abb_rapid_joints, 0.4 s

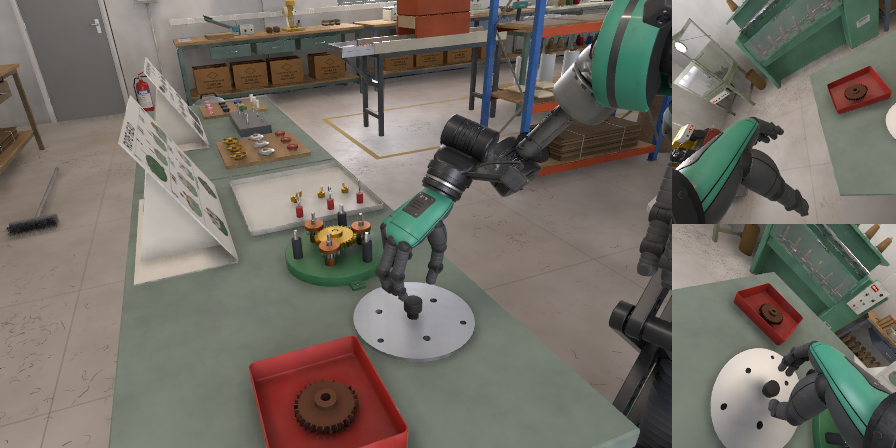R joints 6 37 3 129 25 -87 28, 454 -299 68, 0 1 -100, 99 -16 0, 44, tips 15 18 124, 23 76 125, 6 76 126, -10 40 66, -21 39 60. L joints 105 29 -78 115 65 -97 82, 461 1 264, 0 0 -100, -100 0 0, 96, tips 15 12 123, 21 -106 124, 4 -106 125, -13 -107 122, -28 -104 102. Torso joints 235. Camera 891 87 468, -54 -71 -46, -77 63 -6
T_ROB_R: MoveAbsJ [5.6,36.8,2.8,129.1,24.9,-87.4,28.4], vmax, fine, tool0;
T_ROB_R: g_MoveTo 43.6;
T_ROB_R: Set_thumb [15.2,17.6,124.1];
T_ROB_R: Set_index [23.3,76.0,125.4];
T_ROB_R: Set_middle [6.1,76.4,125.5];
T_ROB_R: Set_ring [-9.6,39.7,66.1];
T_ROB_R: Set_little [-21.3,38.9,60.0];
T_ROB_L: MoveAbsJ [104.9,28.6,-78.4,114.9,64.8,-97.5,82.0], vmax, fine, tool0;
T_ROB_L: g_MoveTo 96.0;
T_ROB_L: Set_thumb [15.1,12.0,123.1];
T_ROB_L: Set_index [21.1,-105.7,124.2];
T_ROB_L: Set_middle [4.0,-106.2,125.3];
T_ROB_L: Set_ring [-12.5,-106.8,121.6];
T_ROB_L: Set_little [-28.1,-104.4,102.2];
Set_torso [234.6];

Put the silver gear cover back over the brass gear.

T_ROB_R: MoveAbsJ [5.1,36.7,3.0,128.6,24.7,-86.5,28.1], vmax, fine, tool0;
T_ROB_R: g_MoveTo 43.4;
T_ROB_R: Set_thumb [15.2,17.4,124.1];
T_ROB_R: Set_index [23.3,75.5,125.2];
T_ROB_R: Set_middle [6.0,76.4,126.0];
T_ROB_R: Set_ring [-9.6,39.6,66.0];
T_ROB_R: Set_little [-21.0,38.2,59.5];
